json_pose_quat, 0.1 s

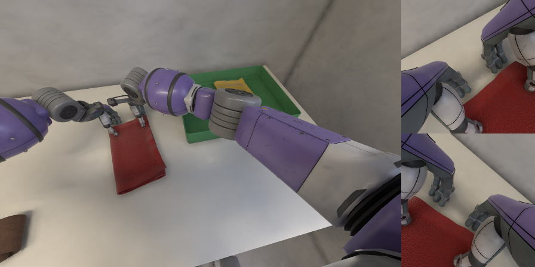R 592 156 21, -19 7 -98, 92 37 -15, 56, tips 15 11 125, 21 82 125, 4 82 125, -12 83 122. L 571 248 21, -14 -15 -98, -99 -5 15, 56, tips 15 -11 125, 21 -83 126, 4 -82 125, -13 -83 121. Base. Head -12 56. Camera 161 -15 485, 55 -12 -83, -21 -98 0
{"right": {"position": [0.592, 0.156, 0.021], "rotation": [0.099, -0.561, -0.822, 0.027], "gripper": 0.056, "thumb": [0.015, 0.011, 0.125], "index": [0.021, 0.082, 0.125], "middle": [0.004, 0.082, 0.125], "ring": [-0.012, 0.083, 0.122]}, "left": {"position": [0.571, 0.248, 0.021], "rotation": [0.103, 0.725, -0.681, 0.001], "gripper": 0.056, "thumb": [0.015, -0.011, 0.125], "index": [0.021, -0.083, 0.126], "middle": [0.004, -0.082, 0.125], "ring": [-0.013, -0.083, 0.121]}, "base": [0.000, 0.000, 0.000], "head": [-0.209, 0.976]}

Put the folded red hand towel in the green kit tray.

{"right": {"position": [0.591, 0.156, 0.020], "rotation": [0.103, -0.560, -0.822, 0.028], "middle": [0.004, 0.083, 0.125]}, "left": {"position": [0.570, 0.249, 0.020], "rotation": [0.104, 0.725, -0.680, -0.001], "index": [0.021, -0.083, 0.125], "middle": [0.004, -0.082, 0.126]}}
